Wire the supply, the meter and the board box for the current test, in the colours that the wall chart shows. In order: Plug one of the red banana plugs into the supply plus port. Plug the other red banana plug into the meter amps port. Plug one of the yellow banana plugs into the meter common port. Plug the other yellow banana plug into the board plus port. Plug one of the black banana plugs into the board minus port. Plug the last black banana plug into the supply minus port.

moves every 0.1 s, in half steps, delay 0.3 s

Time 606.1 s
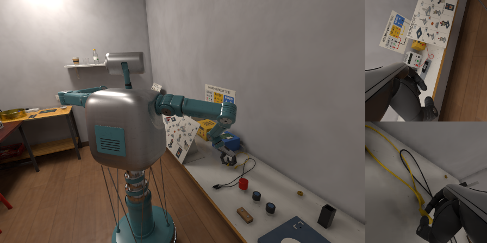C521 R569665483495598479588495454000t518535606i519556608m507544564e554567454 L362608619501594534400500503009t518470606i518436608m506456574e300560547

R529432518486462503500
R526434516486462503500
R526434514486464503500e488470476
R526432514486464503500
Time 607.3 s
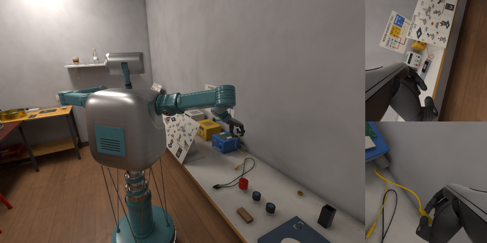C521 R586619490519588456595495530001t518535606i519557608m507545563e546542439 L362608619501594534400500503009t518470606i518436608m506456574e300560547

R522414505488464495500t501506497i501494497
R523412503488462493500t501507497i502493496
R523412503488462493500t501508496
R523412503490464492500i502492495
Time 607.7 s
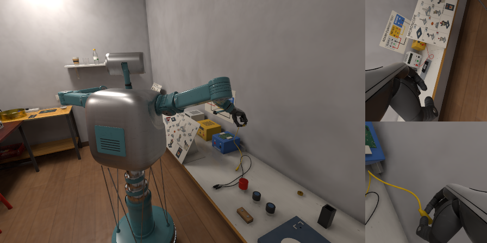C521 R591603491532584456585495552001t518535606i518557608m507545563e539533433 L362608619501594534400500503009t518470606i518436608m506456574e300560547

R524414505491462490500t501508496m500500499
R523414503491462490500i501491495
R523414503493462489500t501508496i500491495e469486481
R523412503495464487500e482510476
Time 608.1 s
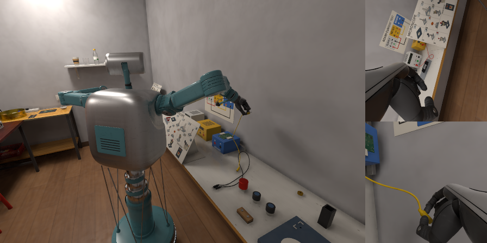C521 R597582492550577460565497576000t518535606i520556608m507545563e531526428 L362608619501594534400500503009t518470606i518436608m506456574e300560547

R525414500495464487500e491520478
R525416500495462487500e494516485
R525414502495462487500e502516491
R523414501495462487500
